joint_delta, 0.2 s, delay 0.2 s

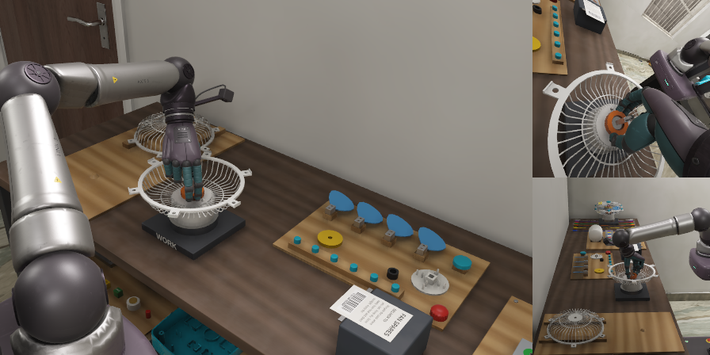R joints -62 64 -62 67 28 104 135, 490 212 106, 0 -1 -100, -64 -77 0, 40, tips 14 20 124, 24 74 126, 6 75 126, -10 42 56, -22 41 51. Torso joints 636. Base. Camera -205 -542 751, 67 53 -52, 64 -77 3

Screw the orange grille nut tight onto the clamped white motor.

R502501501497499502497519t500490500i500509500m500510500r500499503l500498502 B500500500
